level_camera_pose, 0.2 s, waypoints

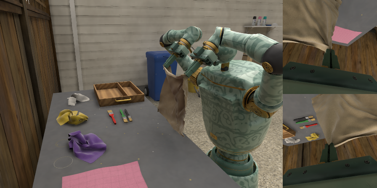R 128 202 1021, -66 71 -23, 33 0 -94, 3. L 197 200 827, -67 71 -23, 32 -1 -95, 2. Base. Camera 563, 0 33 94, 100 0 0
R532550505434571477533500406003 L549550457433571477532499405002 B500500500

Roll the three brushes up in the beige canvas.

R536557510434572477533500406004 L554557460433571477532499405003
